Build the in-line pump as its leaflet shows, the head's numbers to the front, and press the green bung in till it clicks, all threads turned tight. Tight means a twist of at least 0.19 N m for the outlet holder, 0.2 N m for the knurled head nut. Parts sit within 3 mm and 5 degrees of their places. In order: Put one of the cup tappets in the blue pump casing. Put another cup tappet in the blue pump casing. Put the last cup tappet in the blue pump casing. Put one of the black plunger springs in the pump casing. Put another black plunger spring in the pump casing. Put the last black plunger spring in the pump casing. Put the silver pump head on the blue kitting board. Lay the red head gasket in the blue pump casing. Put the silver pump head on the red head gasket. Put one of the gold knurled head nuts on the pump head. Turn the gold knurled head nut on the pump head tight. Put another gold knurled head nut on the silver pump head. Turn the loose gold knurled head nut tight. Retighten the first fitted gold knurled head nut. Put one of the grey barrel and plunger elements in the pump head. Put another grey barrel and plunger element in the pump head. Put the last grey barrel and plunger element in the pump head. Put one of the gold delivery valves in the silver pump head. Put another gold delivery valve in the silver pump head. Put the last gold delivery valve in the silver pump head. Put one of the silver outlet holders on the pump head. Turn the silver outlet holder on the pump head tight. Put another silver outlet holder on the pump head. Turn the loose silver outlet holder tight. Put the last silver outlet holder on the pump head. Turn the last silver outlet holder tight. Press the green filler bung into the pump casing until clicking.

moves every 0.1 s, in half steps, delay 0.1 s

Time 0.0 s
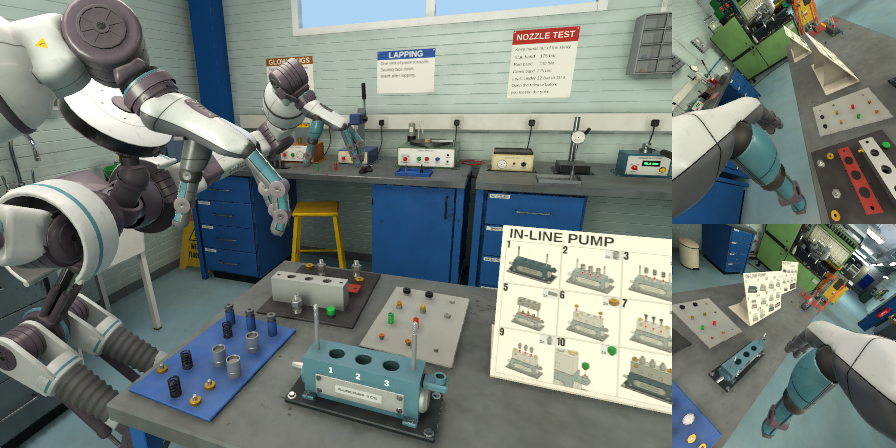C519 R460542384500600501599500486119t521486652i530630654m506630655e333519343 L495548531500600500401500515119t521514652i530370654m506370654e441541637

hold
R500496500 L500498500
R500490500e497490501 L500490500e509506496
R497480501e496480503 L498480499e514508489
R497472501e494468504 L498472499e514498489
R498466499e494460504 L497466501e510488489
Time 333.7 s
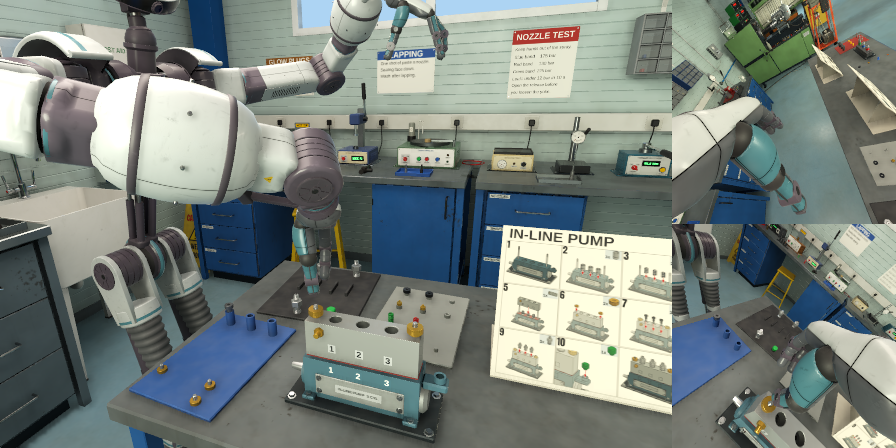C519 R485582421501600499507501600041t521528653i534588654m509589654e386496356 L553478548499600501401499511119t521514652i530370654m506370654e491486640

R419522571502468501500e492508498
R417528572501468503500e498510499
R418530570501468503500e503512499
R420528570501468503500e508512502
R420534570501468503500e516514504
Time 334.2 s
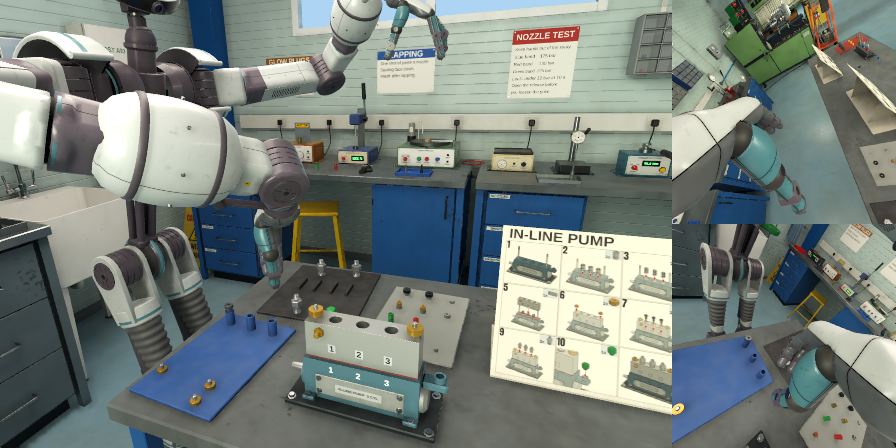C519 R462588439501600499477501597041t521528653i534588654m509589654e384498356 L553478548499600500401499511119t521514652i530370654m506370654e491486640

R423534569502468501500e521514506
R423542569502468501500e528520507
R426544568502470501500e533524510
R428550562501470503500e542528514
R437556553501472503500e545532518
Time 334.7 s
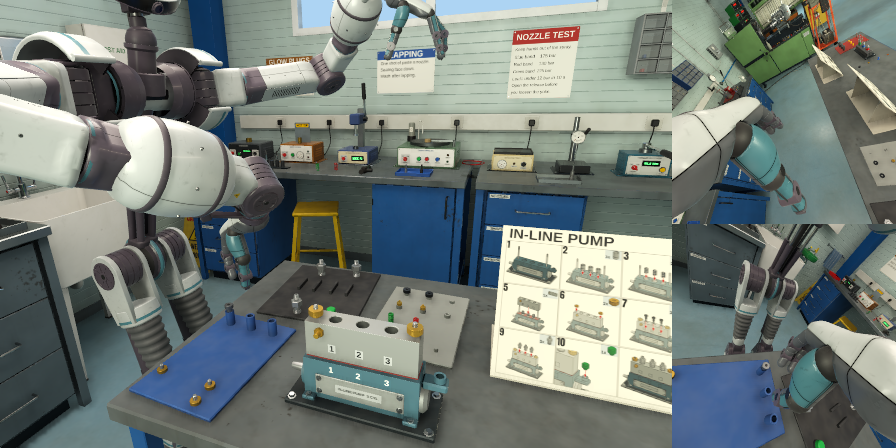C519 R441598457501600500450501586041t521528653i534588654m509589654e390503357 L553478548499600501401499511119t521514652i530370654m506370654e491486640

R457554537500480500500
R479544519
R493526505
R497508501502500501500
hold
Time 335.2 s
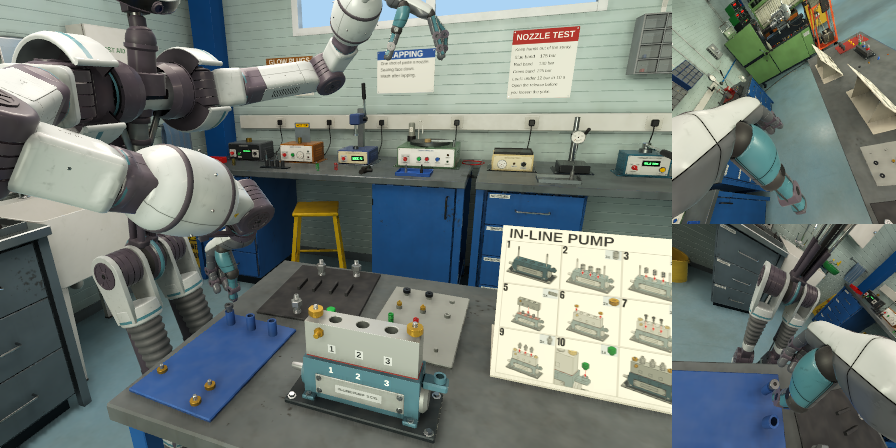C519 R431610465500600500438501578041t521528653i534589654m509589654e397510361 L553478548499600501401499511119t521514652i530370654m506370654e491486640

hold
R500518500t500502500i500499500m500499500
R501538498t500506500i500496500m500495500
R500546500i500496500e513520506
R503538499t500505500i500496500m500495500
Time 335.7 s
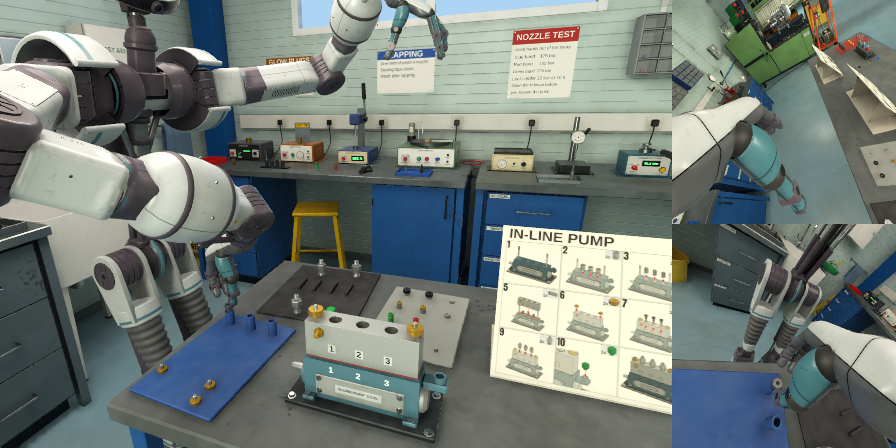C519 R430615465500600500437500578034t521531653i534586654m509586654e399513361 L553478548499600501401499511119t521514652i530370654m506370654e491486640

R500522500t500504500i500496500m500495500
Rt500504500i500496500m500495500
Rt500504500i500495500m500495500
Rt500504500i500495500m500495500
Rt500504500i500495500m500495500
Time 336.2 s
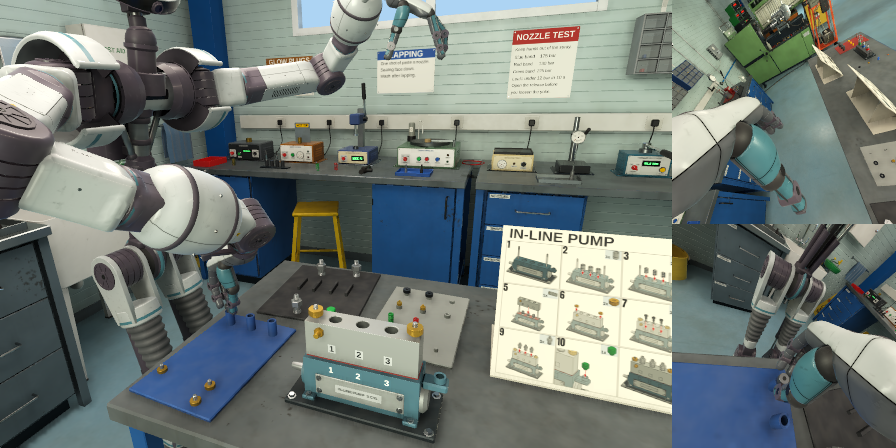C519 R430619465500600500437500578021t522538653i534579654m509578654e399514362 L553478548499600501401499511119t521514652i530370654m506370654e491486640

Rt500499500i500495500m500495500
Rt500499500i500495500m500495500
Ri500495500m500495500
R500500500i500495500m500495500
Ri500495500m500501500
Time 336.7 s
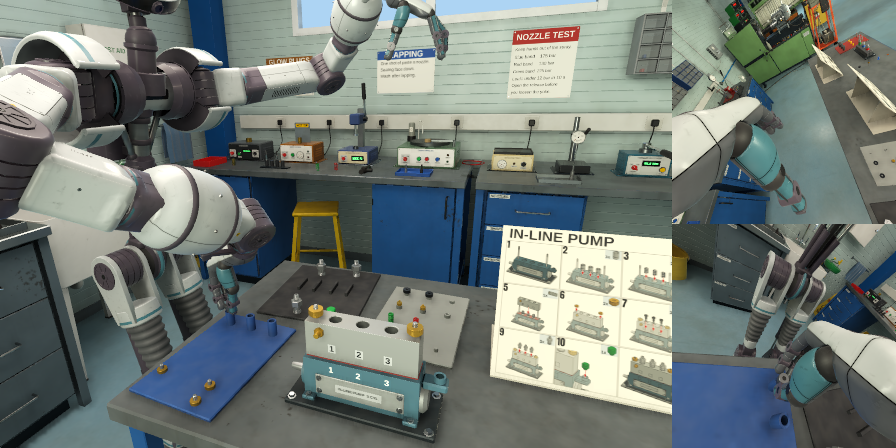C519 R430619465500600500437500578014t522537654i534572655m509571655e399514362 L553478548499600501401499511119t521514652i530370654m506370654e491486640

Rt500504499i499499499m500499499
Rt500509498i499498499m500497498
Rt501511497m500495498
Ri499496499
R500496500t500508498i499495498m500495498
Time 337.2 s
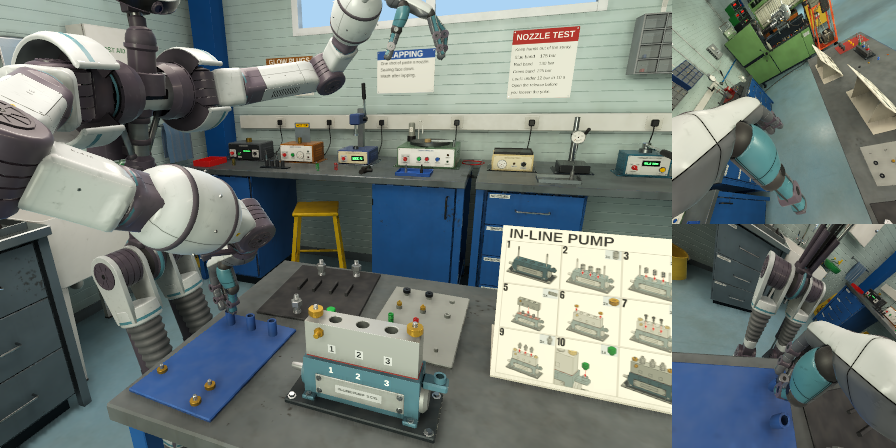C519 R430619465500600500438500578012t522539653i534571655m509571654e399514362 L553478548499600501401499511119t521514652i530370654m506370654e491486640

R500482500
R500464500
R500454500
R501448498e492470494
R513440488500508500500e482464491
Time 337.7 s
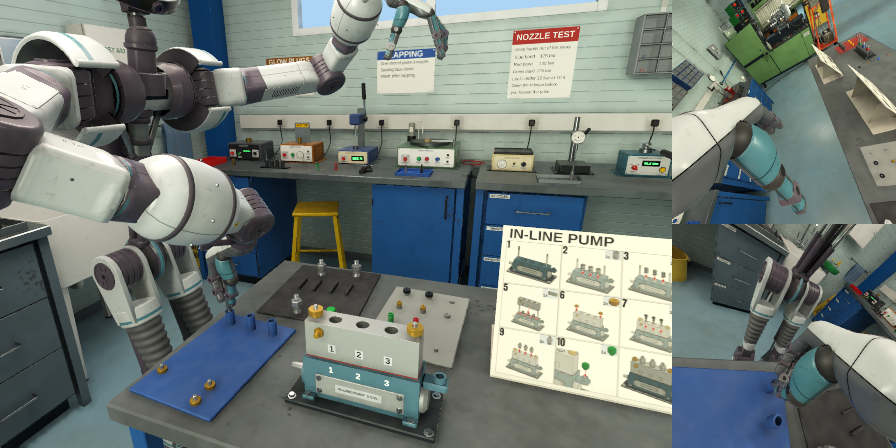C519 R430613465500600500438500578011t522539653i534571654m509571654e397511361 L553478548499600501401499511119t521514652i530370654m506370654e491486640

R528434476499518502500e467464486
R544436457499526502500e454466484
R557438446500530500500t500510498m499494498e450468484
R564442440500532500500t500511497i499495498e452472485
R565448437500532500500t501512497m499494497e459476488
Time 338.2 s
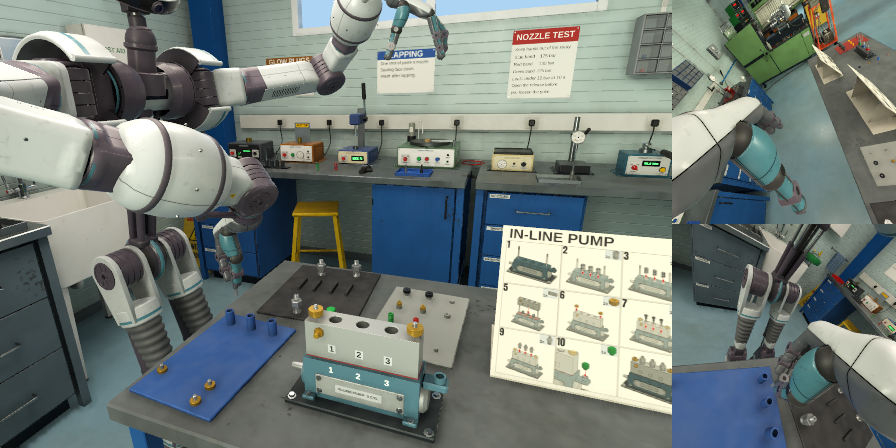C519 R439596457500600500452500588011t522539653i534571654m509570655e388502357 L553478548499600500401499511119t521514652i530370654m506370654e491486640

R569452434500534500500e464478491
R571452435500534500500t500510498e471480495
R572456433500532500500t500511497e478482495
R572460433501532498500t500512497e484484496
R571464430498534499500t500511497m500495498e488486496
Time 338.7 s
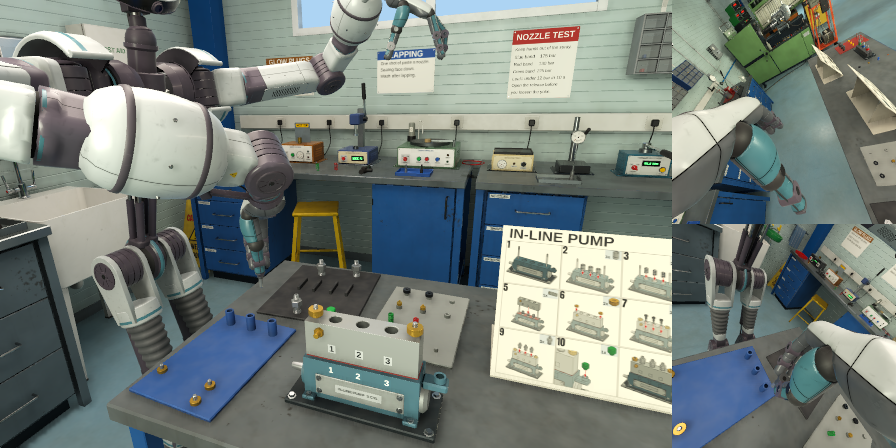C519 R459582440500600500481500598011t522539653i534570654m508570654e379496355 L553478548500600500401499511119t521514652i530370654m506370654e491486640

R572466429498534499500t500512497m500494498e494488499
R574468430498532499500t500510497e499488502
R575472430499532497500t500509498i499496499m500495498e505490503
R575480430499534497500t500510497i499495499m500494497e513492502
R574490430500534500500t500512497e517496502
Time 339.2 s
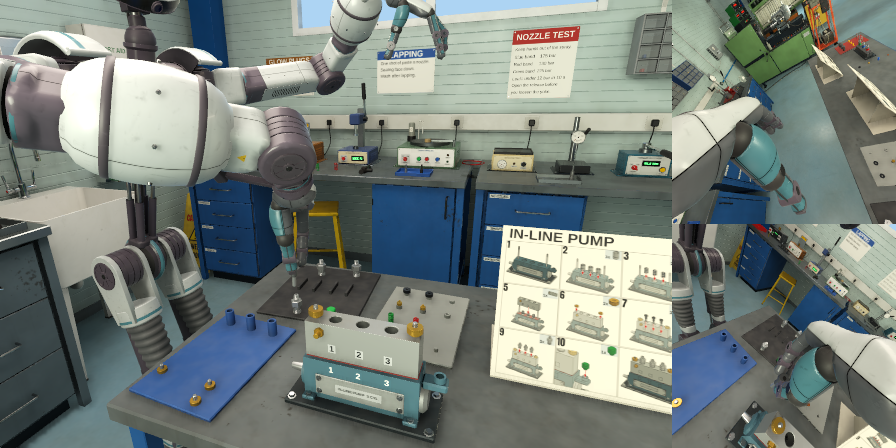C519 R479573422500600500512500599011t522539653i534571654m509570655e379493355 L553478548500600501401499511119t521514652i530370654m506370654e491486640

R565506437500530500500e519502503
R556520447498524499500e518506505
R534534468496514498500m499493497e516512504
R513536487e510512503
R501526498498502499500
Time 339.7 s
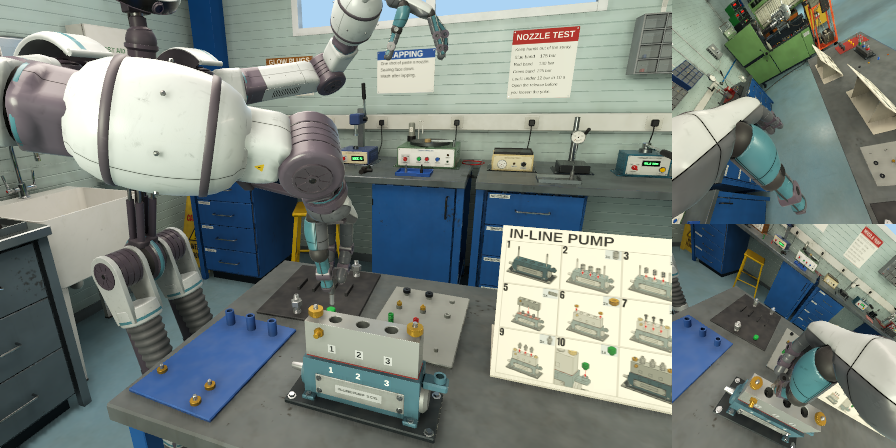C519 R495576407499600500536500593010t522540653i534570655m509570655e384494356 L554478548499600501401499511119t521514652i530370654m506370654e491486640

Rt500509497m500494497
Rt500508498i499496499m500495498
hold
R502502501
R503508499
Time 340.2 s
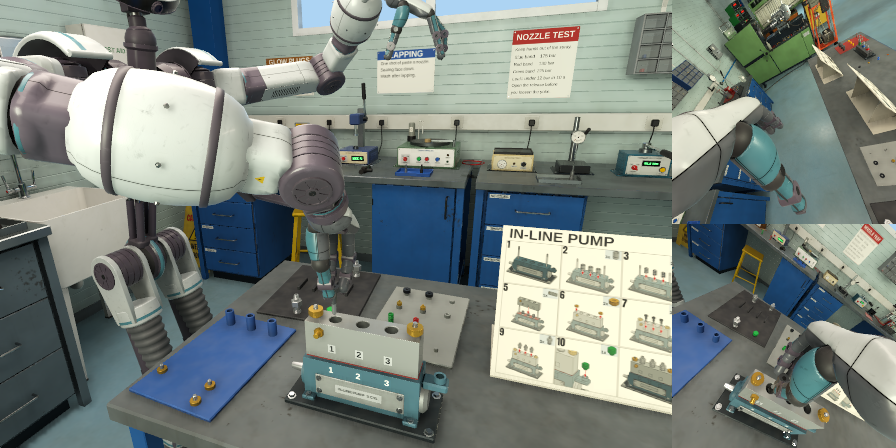C519 R495579407500600500537500593011t522539653i534570655m509570655e385495356 L553478548499600501401499511119t521514652i530370654m506370654e491486640

R504516500
R502520501
R501520503
R500526500
R500534500
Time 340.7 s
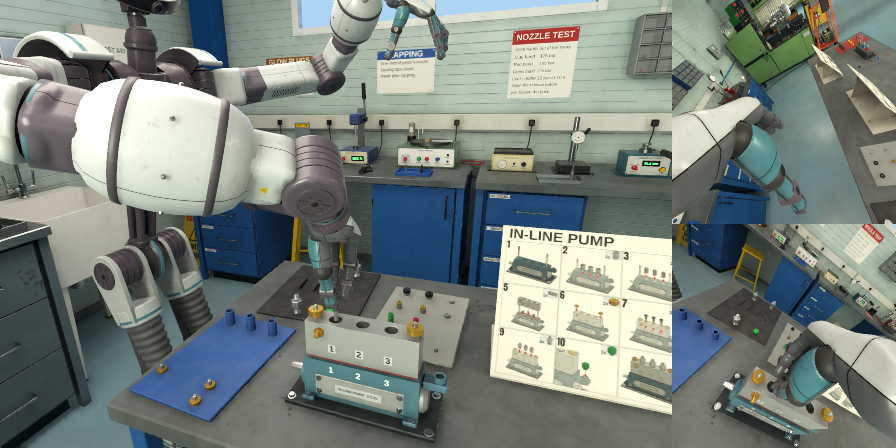C519 R496583407500600500537500593011t522539653i534570655m509570655e386497356 L553478548499600501401499511119t521514652i530370654m506370654e491486640

R500536500e506510501
R500532500e506508501
R501518498e502506501
R500506500e500502500
Rt500508498i499496499m500496499
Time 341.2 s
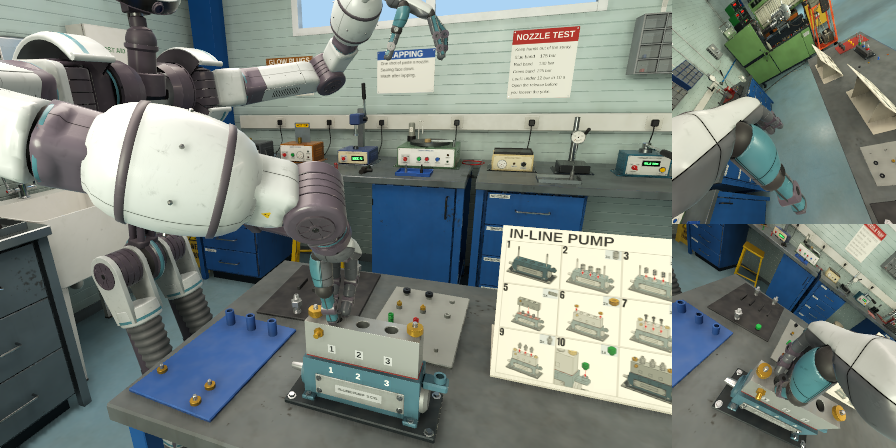C519 R496591407500600500537500593005t522543653i534569655m509567654e387500357 L553478548499600501401499511119t521514652i530370654m506370654e491486640

Rt501507498
Rt501506499i499496499m500497499
Rt501504499m500497499
Rt500504499i500497499m500497499
Rt500501500i500500499m500500499
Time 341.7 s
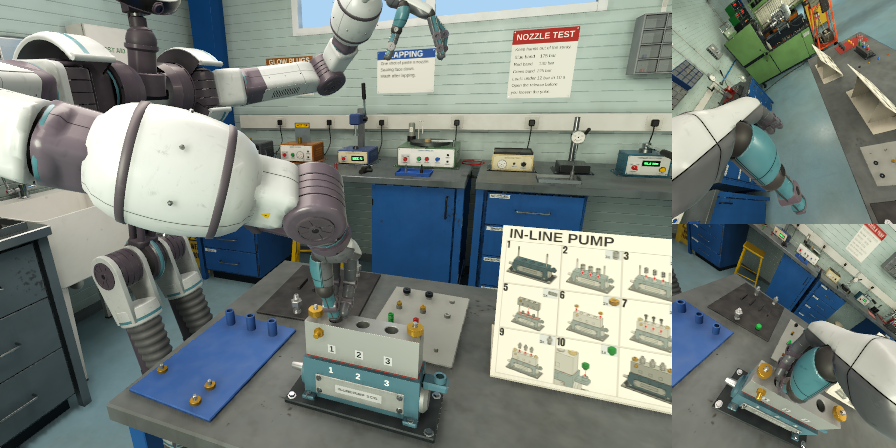C519 R496591407500600500537500593000t522551651i533565654m509563653e387500356 L553478548499600501401499511119t521514652i530370654m506370654e491486640

R500500500t500493501i500507500m500509501
Rt499486503i501515502m501516503
Rt499485502i501515502m500516502
hold
Ri500505500m500504500
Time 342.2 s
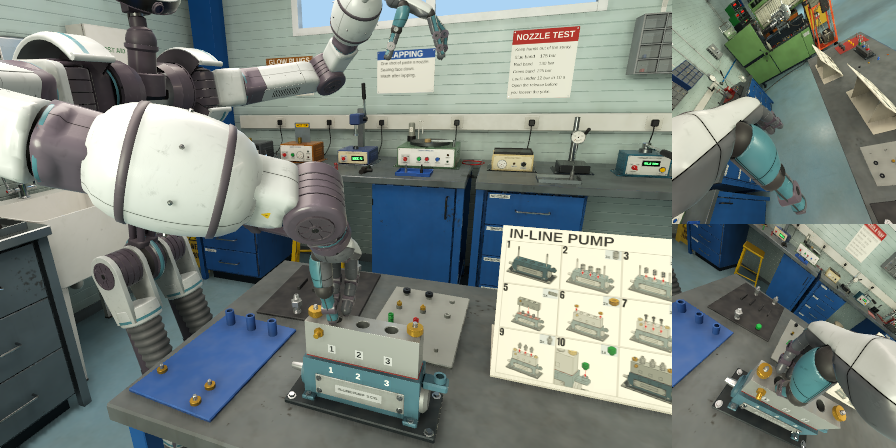C519 R496591407500600500536500593020t521538653i534578654m509579654e387500356 L553478548499600501401499511119t521514652i530370654m506370654e491486640

R500490500
R500472500
R500460500
R500460500
R500472500i500499500
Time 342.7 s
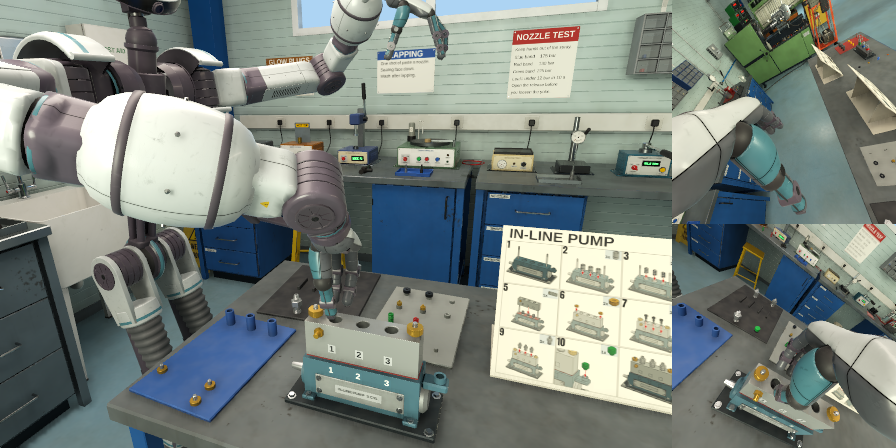C519 R496586407500600500536500593026t521535653i534581654m509581654e386498356 L553478548499600501401499511119t521514652i530370654m506370654e491486640

hold
hold
hold
hold
Rt500498501i500504501m500499499
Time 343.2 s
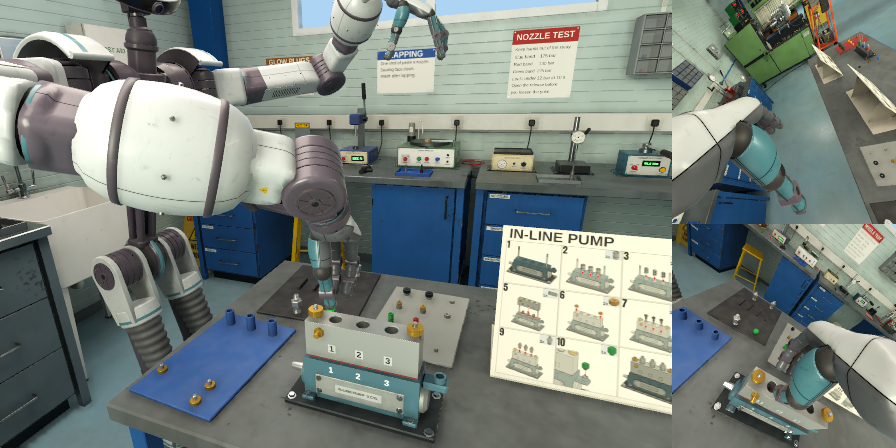C519 R496582407500600500537500593025t521535653i534580654m509581654e385497356 L554478548499600501401499511119t521514652i530370654m506370654e491486640

Rt500487503i498517504m499490493
Rt500470503i495531503m498477471
Rt501463500i492536499m499475455
Rt501466496i493530495m501487453
Ri493517495m501498471
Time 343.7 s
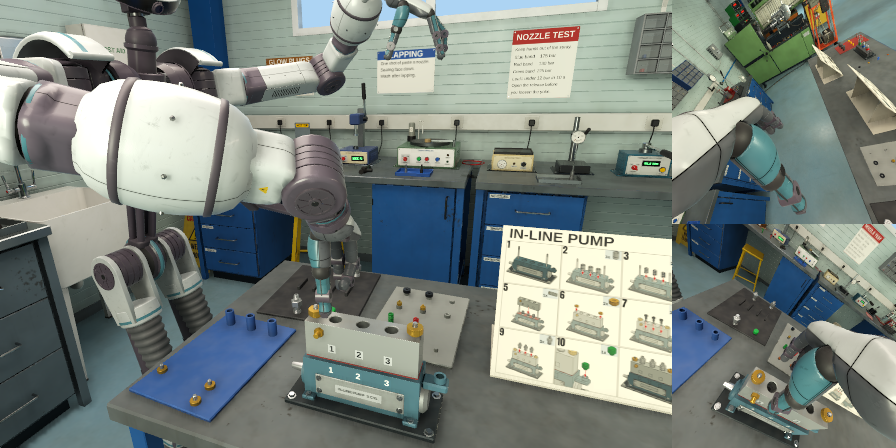C519 R496582407500600500536500593066t522500655i527618657m507554614e385497356 L553478548499600501401499511119t521514652i530370654m506370654e491486640

Rm501501487
Rm500500496
hold
hold
hold
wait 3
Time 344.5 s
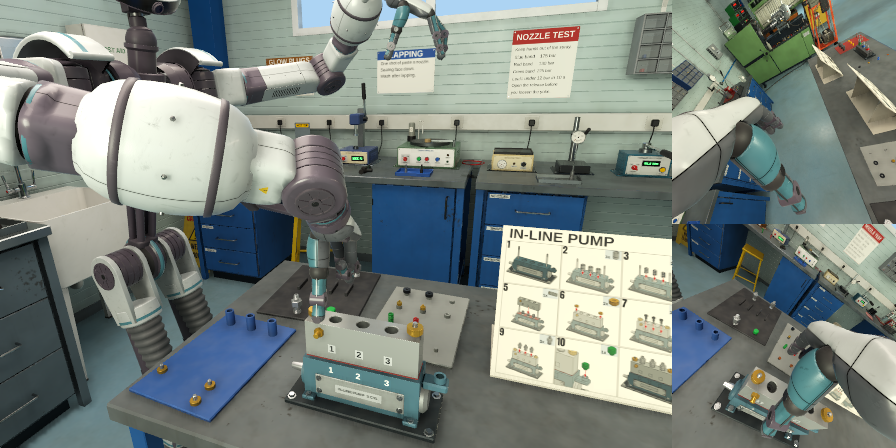C519 R496582407500600500536500593085t522486652i522628653m508554593e385497356 L553478548499600501401499511119t521514652i530370654m506370654e491486640

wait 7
R494492499t500505501i500499500e494490499
R484486501500498500500t500509501i500495501e486488497
R464498504501486498500t499511501i499493501e478498495
R444518505503476499500t499511500i499494500
R433532504502470501500t500510500i500495499
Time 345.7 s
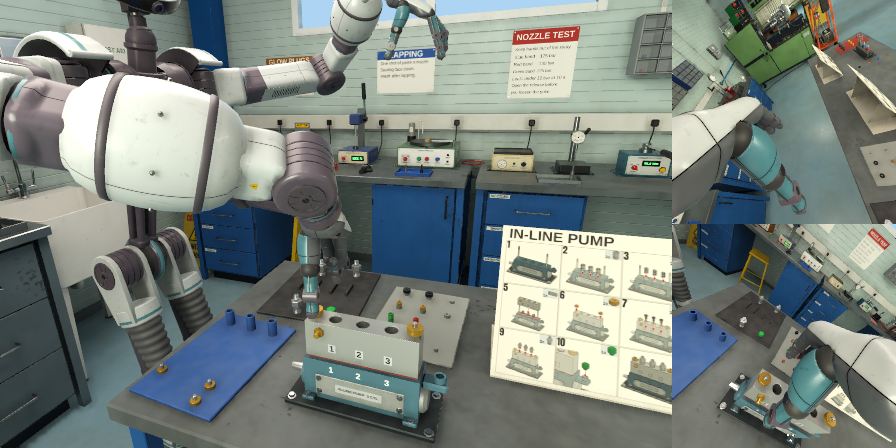C519 R489583407501600500528500596065t521499653i521615657m508554593e381497355 L553478548499600501401499511119t521514652i530370654m506370654e491486640

R430538505502466501500t500510500i500497498
R428542504502464501500t500510500e478514495
R429546507501464503500t500510496i500497499e481512497
R432546506499464502500t502511488i500493500e485514499
R432546506502464501500t502510483i500490495e485514499
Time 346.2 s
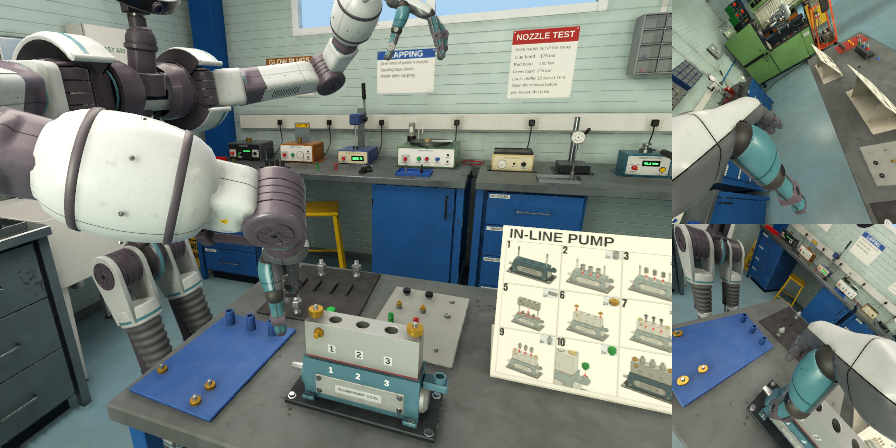C519 R471593408500600501499499600048t522514651i521610655m508554593e375501354 L553478548499600501401499511119t521514652i530370654m506370654e491486640

R430548505501464503500t502507486i501490490e487514498
R432550506501464503500t501506491i502491485e490516497
R435550505501466503500t500508497i502492486e491516500
R435550505501466503500i502491491e493514501
R436548506500464500500t500501499i502491496e496512500
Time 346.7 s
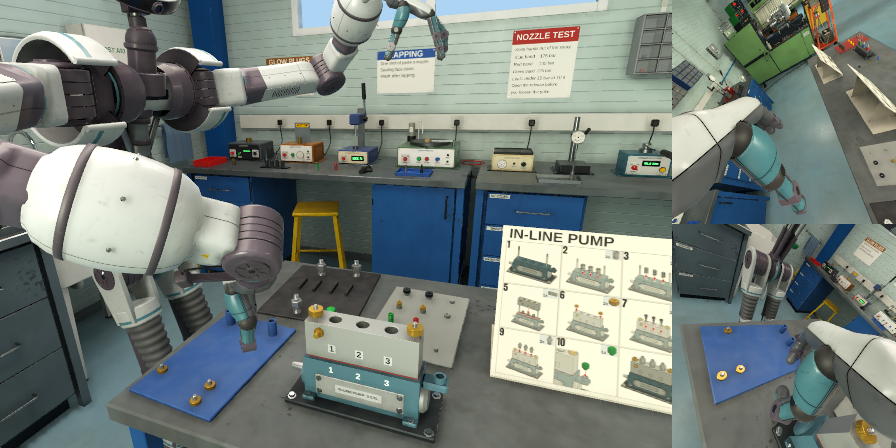C519 R452607409500600503463498593023t524529634i524591636m508554593e371505353 L553478548500600500401500511119t521514652i530370654m506370654e491486640

R434556507501464503500t500501499i500497499e500518500
R439556505501466503500t500503500i500497500e502518501
R447552503499468502500t500501500i500498500
R461550503499480502500t500499500i500499500
R479540503499492502500t500501499i500498499m500500499
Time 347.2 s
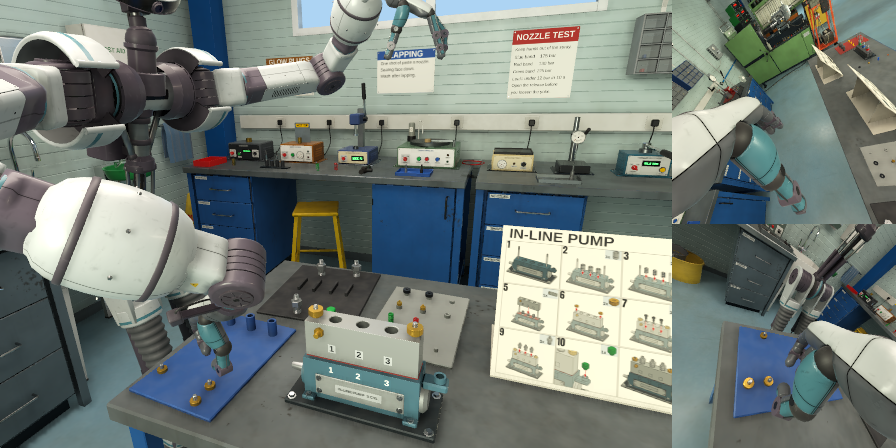C519 R437620410498600503439497579019t524531633i525585635m508554593e370509354 L553478548499600501401499511119t521514652i530370654m506370654e491486640

R493522501t500501500i500499500
Rt501500500
R500500500t501502499i501497499m500500499
Rt500501500i500499500m500500501
R500502500i500501501
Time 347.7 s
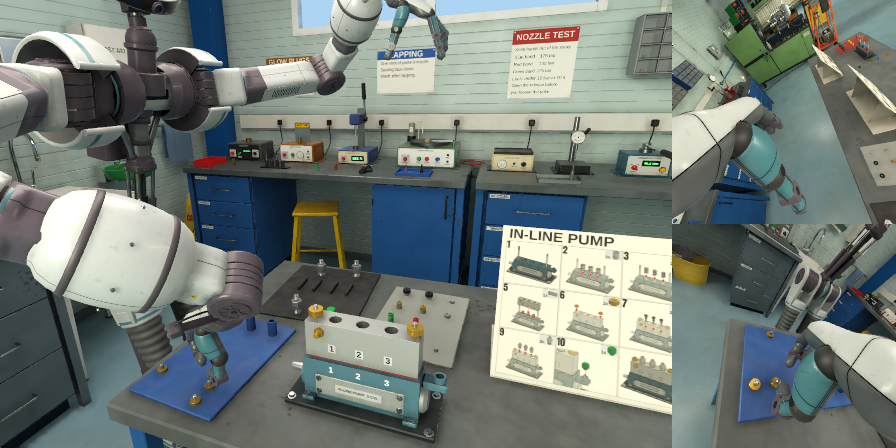C519 R435624411498600503438497578016t525532632i526583634m508554592e371511354 L553478548499600501401499511119t521514652i530370654m506370654e491486640

R500512500
R498526499i500501500
R498534499
R500536500e514510503
R500532500
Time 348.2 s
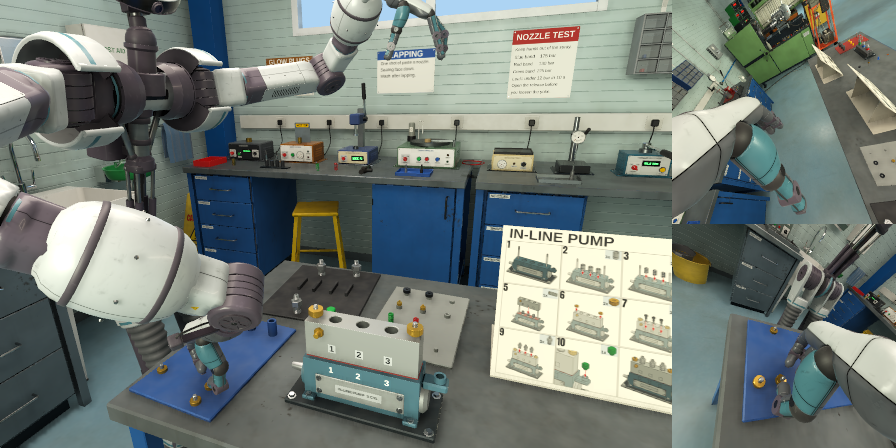C519 R435631411498600503438496578017t524532633i526584635m508554593e374514355 L553478548499600501401499511119t521514652i530370654m506370654e491486640

R500524500
R500514500
hold
Rt500500501
hold
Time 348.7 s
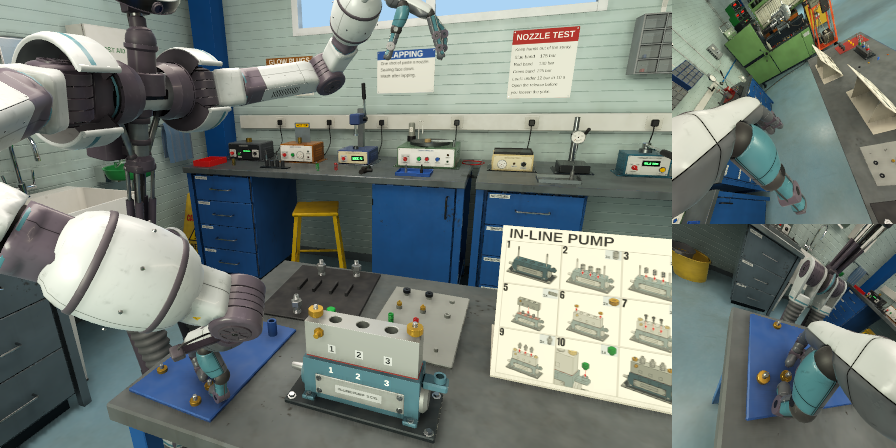C519 R435634411498600502438497578017t524532633i526584635m508554593e375515355 L553478548499600501401499511119t521514652i530370654m506370654e491486640

Rt500501501i500499501
R500504500t500504501i500496501
hold
Rt500504500i500495500
Rt500503500i501495500
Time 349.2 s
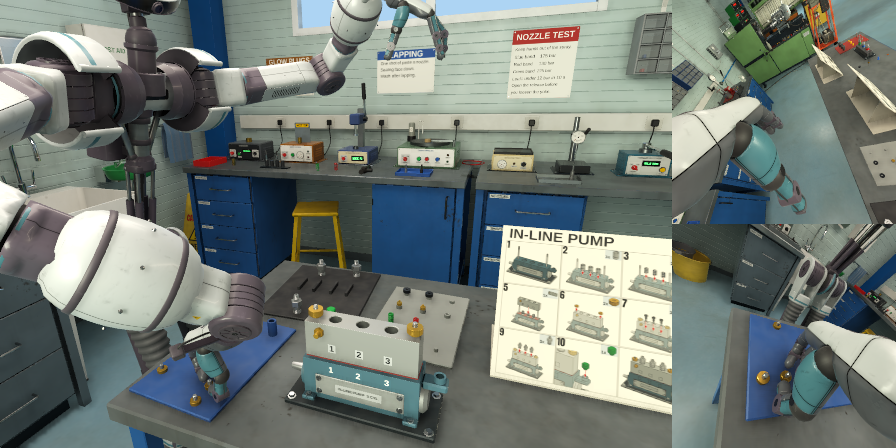C519 R435634411498600502438497578013t524534633i526582635m508554593e374515355 L553478548499600501401499511119t521514652i530370654m506370654e491486640

Ri501495500
R500506500t500503500i501495500
Ri500495500
Rt500503500i500496500
Rt500503500i500496500
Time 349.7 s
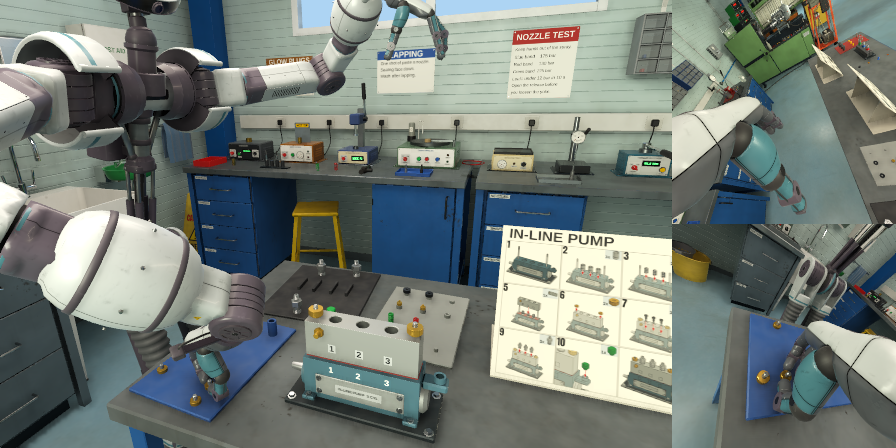C519 R435634411498600502438497578007t524538633i527575635m508554593e375515355 L553478548499600501401499511119t521514652i530370654m506370654e491486640

Rt500499500i500500501
Rt500501499i500499499m500500499
Rt500503499i500497499m500500496
R501498498t501504499i501496499
R500490500m500500496
R500490500t500504499i500496499m500500496
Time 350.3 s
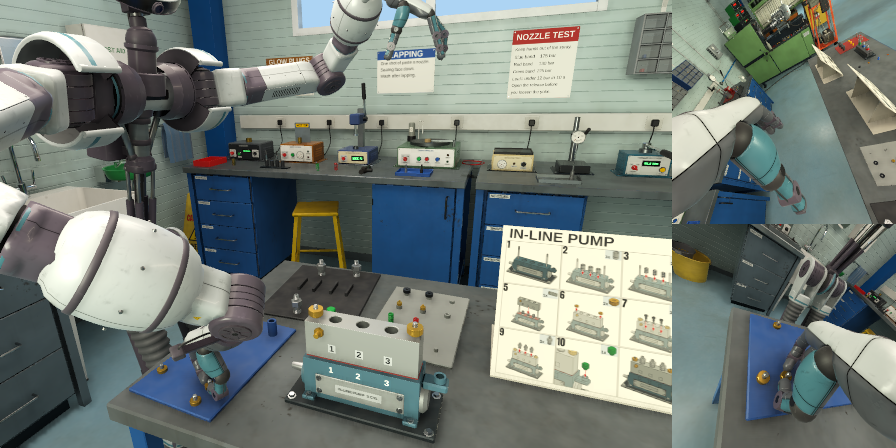C519 R435634411498600502438497578005t524538632i527573635m508554590e374515355 L553478548499600501401499511119t521514652i530370654m506370654e491486640

Rm500500496
Rt500504499m500500496
Ri501496499m500500496
R500496500t501505499m500500496
R500478500500504500500i501495498m500500496
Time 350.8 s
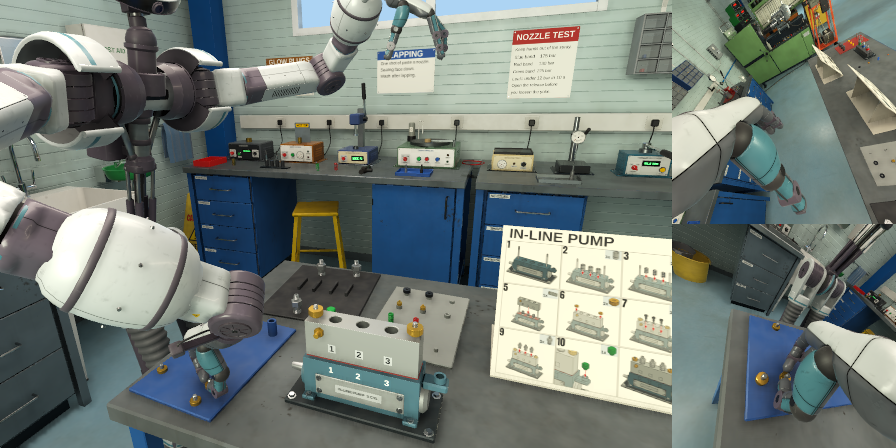C519 R435633411498600502438497578005t524538633i527573635m508554583e374515355 L553478548499600501401499511119t521514652i530370654m506370654e491486640

R504454500500508500500t501506498m500501497
R513428497500516500500t500506498e468468493
R520410496500524500500m500501499e463460493
R534404495500530500500i501494497e467462495
R548408493500530500500t501507497e484470496
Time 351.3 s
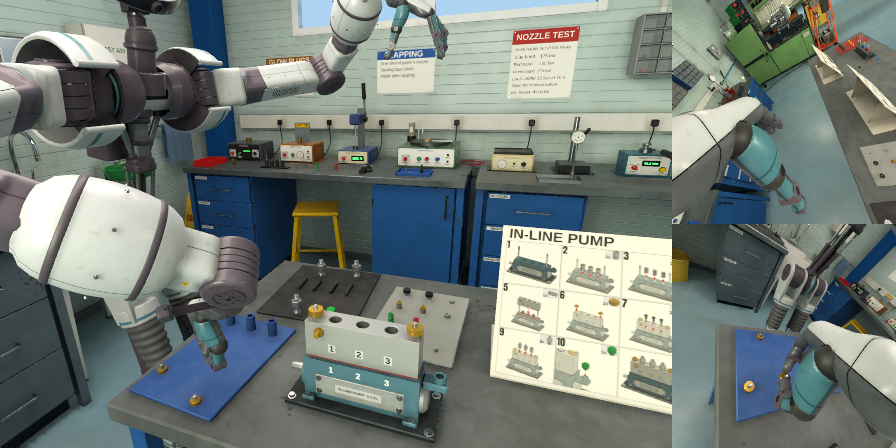C519 R440613410499600502452498588005t524539634i527573636m508556579e366507353 L553478548499600501401499511119t521514652i530370654m506370654e491486640

R566416489500530500500e499476497
R576426487500532500500e513480500
R589436484500532500500e526482502
R593446484500530500500e540484505
R596458483500530500500e545488505
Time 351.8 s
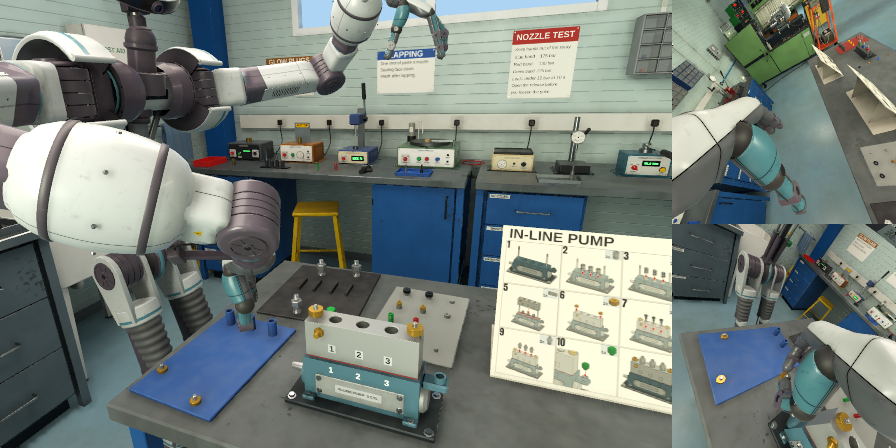C519 R461593407499600502479498598005t524539634i527573636m508556579e371501353 L553478548499600501401499511119t521514652i530370654m506370654e491486640

R600466483499530497500e551490506
R605476483499530497500e556494508
R607480482498530499500e561496513
R608486481498532499500e563498516
R606496482498532499500e561500517
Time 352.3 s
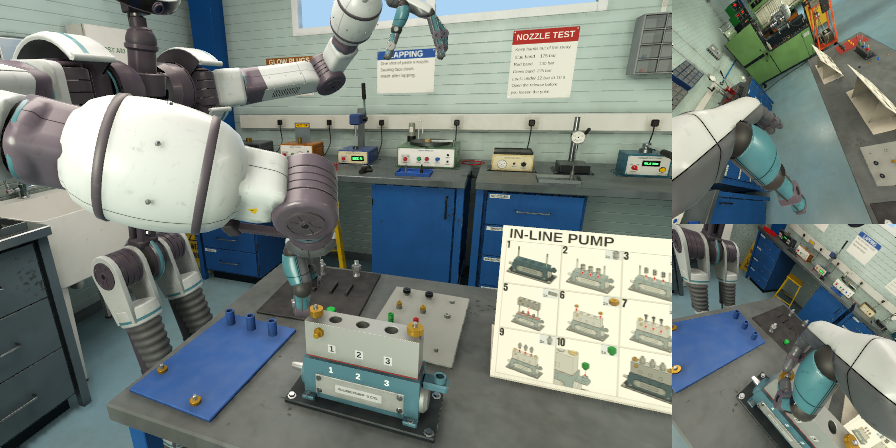C519 R486586403499600501505499600005t524539634i527573636m508556579e383499355 L553478548500600501401499511119t521514652i530370654m506370654e491486640

R606504482497530496500e566504520
R606508482497530496500e567506523
R601514481497528496500e564510523
R586524485498526499500e560514523
R557532489498516499500
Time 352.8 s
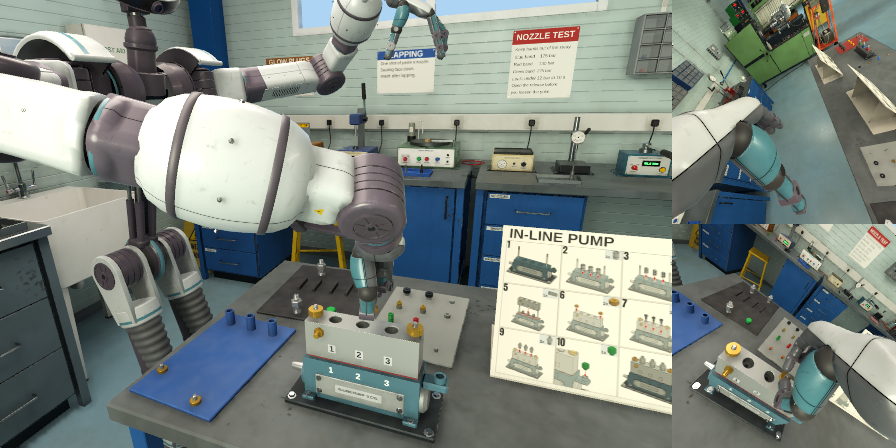C519 R514588399499600501532500595005t524539634i527573636m508556579e402501362 L553478548499600501401499511119t521514652i530370654m506370654e491486640

R530528493
R510520498
hold
hold
hold
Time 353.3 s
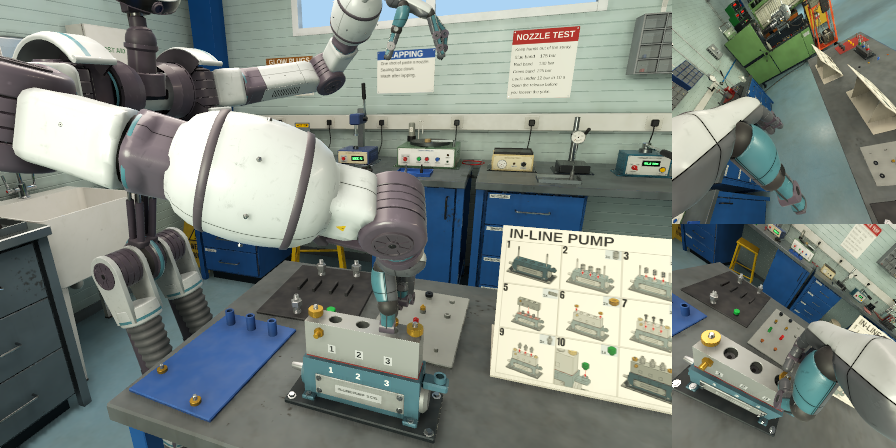C519 R520592398500600500536500593005t524539634i527573636m508556579e409504365 L553478548499600501401499511119t521514652i530370654m506370654e491486640

hold
hold
hold
R500502500
hold
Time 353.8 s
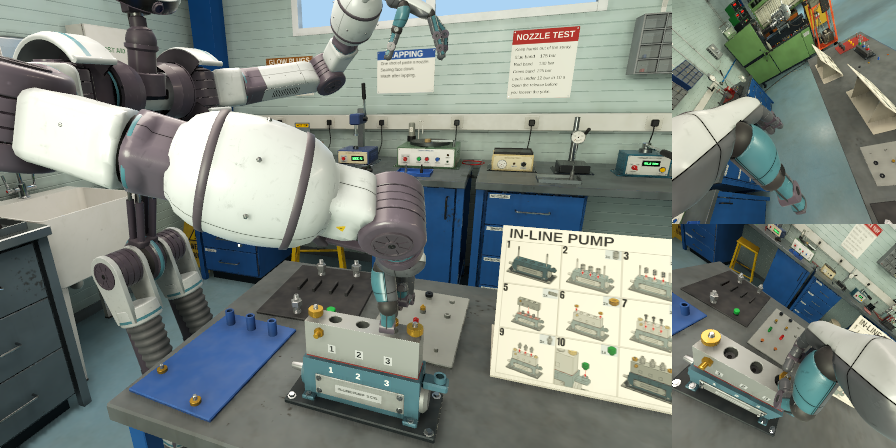C519 R520593398500600500536500593005t524539634i527573636m508556579e408504365 L554478548499600501401499511119t521514652i530370654m506370654e491486640

hold
hold
R501506498497500501500
R499512497496500500500
R498514499
R500512500
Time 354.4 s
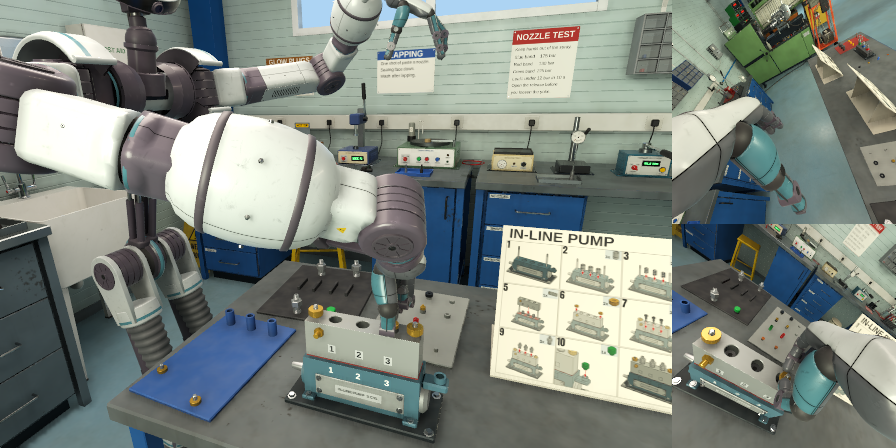C519 R520595397500600498536502593005t524539634i527573636m508556579e409505365 L553478548499600501401499511119t521514652i530370654m506370654e491486640

R500506500
hold
Ri501494498
Rt500505498i501495498
hold
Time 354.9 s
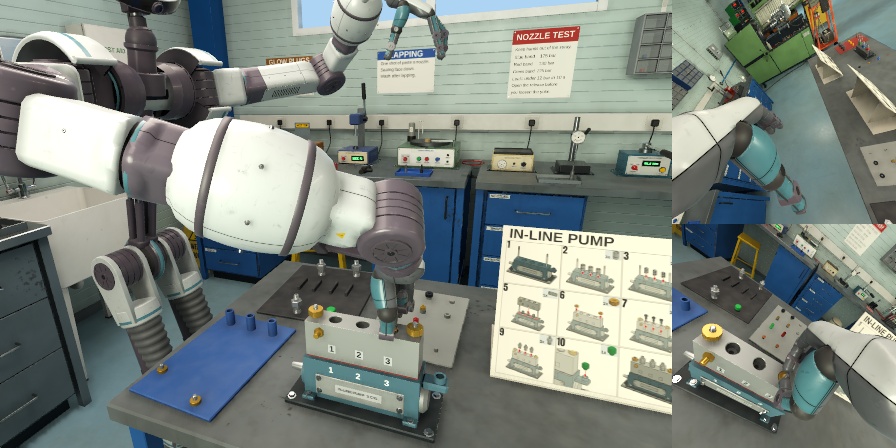C519 R520596397500600498536502593004t524540633i527572635m508556579e409505365 L553478548499600501401499511119t521514652i530370654m506370654e491486640

Rt500503499i500497499
Rt500502500i500498500
Rt500499502i500502502m500499514
Rt500502502i500499502
Rt500504501
